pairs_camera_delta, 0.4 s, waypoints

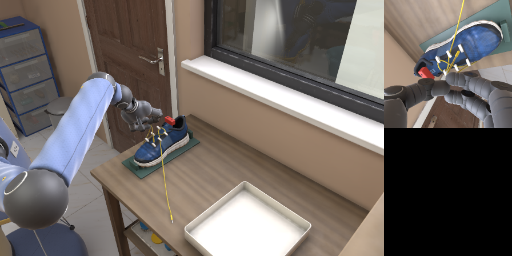R -170 -18 1320, 24 32 92, -92 37 11, 0, tips 0 -8 158, 15 6 160, -15 5 159. Base. Camera 961, -2 -81 -59

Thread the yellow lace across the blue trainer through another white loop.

position x=+0 y=+3 z=+2 thumb thumb_x=+0 thumb_y=+6 thumb_z=-3 index index_x=+0 index_y=-5 index_z=-3 middle middle_x=+0 middle_y=-5 middle_z=-3 | base forward=+0 left=+0 turn_left=+0.0
